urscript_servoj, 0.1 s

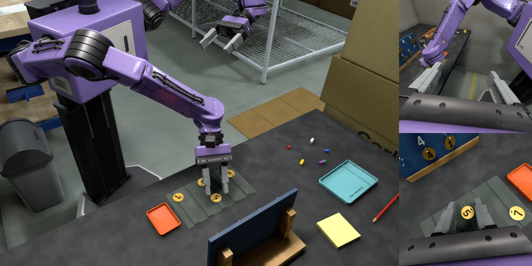R joints 116 2 36 79 66 76 99, 643 -158 893, 47 -49 -73, -73 -68 -1, 38. L joints 151 58 31 108 28 -77 101, 440 143 1139, -14 -92 -37, -97 21 -14, 94. Torso joints 719. Camera 904 -635 1554, -42 63 -65, 83 56 1
servoj([2.0224, 0.0351, 0.6204, 1.3774, 1.1589, 1.3239, 1.7335]) # right
rq_move(153) # right
servoj([2.6274, 1.0135, 0.5348, 1.8794, 0.4879, -1.3403, 1.7633]) # left
rq_move(0) # left
set_torso([0.719])

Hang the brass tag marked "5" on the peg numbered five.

servoj([1.9770, -0.0198, 0.6171, 1.2569, 1.2173, 1.4361, 1.7268]) # right
servoj([2.6278, 1.0133, 0.5350, 1.8803, 0.4879, -1.3395, 1.7632]) # left
